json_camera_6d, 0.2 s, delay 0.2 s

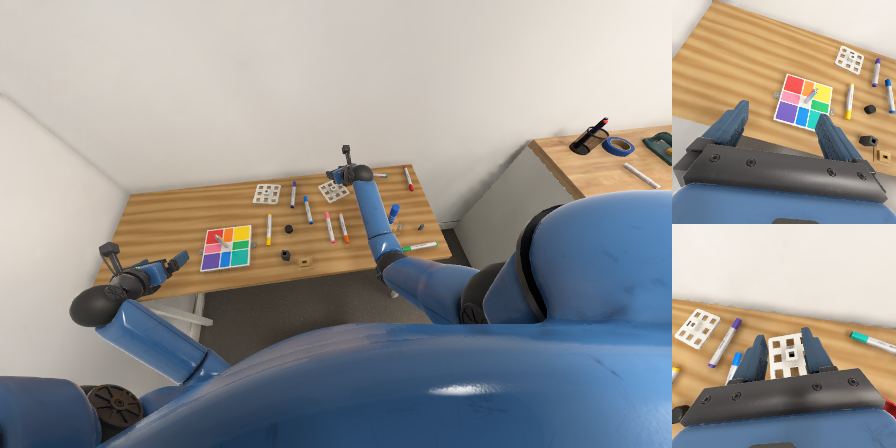R -4 -215 929, -39 -27 88, 87 -42 26, 48. L -484 104 635, -19 -22 96, 96 -23 14, 94. Base. Camera 823, 0 -52 -86
{"right": {"position": [-0.004, -0.215, 0.929], "rotation": [-0.303, -0.866, -0.397, 0.868, -0.423, 0.259], "gripper": 0.048}, "left": {"position": [-0.484, 0.104, 0.635], "rotation": [-0.187, -0.949, -0.253, 0.964, -0.227, 0.136], "gripper": 0.094}, "base": [0.000, 0.000, 0.000]}

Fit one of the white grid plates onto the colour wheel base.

{"right": {"position": [-0.004, -0.196, 0.961], "rotation": [-0.303, -0.866, -0.397, 0.868, -0.423, 0.259], "gripper": 0.048}, "left": {"position": [-0.485, 0.123, 0.667], "rotation": [-0.187, -0.949, -0.252, 0.964, -0.227, 0.136], "gripper": 0.094}, "base": [0.000, 0.000, 0.000]}
